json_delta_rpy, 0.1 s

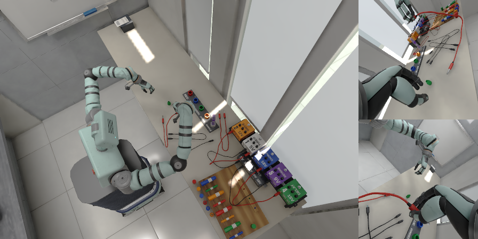R 567 -23 273, 0 0 -100, 0 100 0, 9, tips 13 29 104, 18 50 105, 4 51 104. L 490 261 186, -1 0 -100, -76 65 1, 20, tips 12 -23 104, 18 -56 105, 4 -56 105. Base. Camera 340 -623 1509, 15 40 -90, 86 -51 -8

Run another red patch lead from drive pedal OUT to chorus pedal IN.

{"right": {"grip": 0.00}, "left": {"position": {"x": -2.3, "y": -21.4, "z": -13.0}, "rotation": {"roll": -0.3, "pitch": -0.3, "yaw": 3.5}}}
